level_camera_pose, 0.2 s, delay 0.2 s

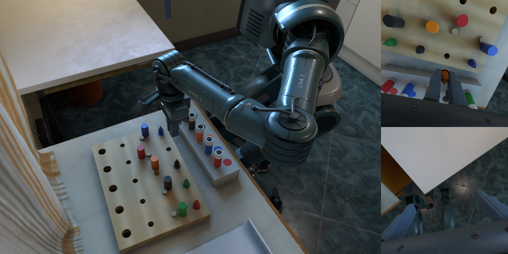R -74 505 1033, 0 100 0, -7 0 100, 110. L -42 623 562, 0 100 0, -43 0 90, 13. Base. Camera 727, 1 74 68, 100 -1 0
R481626508500600500493500600110 L490656390500600500457500590013 B500500500

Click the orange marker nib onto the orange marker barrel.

L506645393500600500457500590007
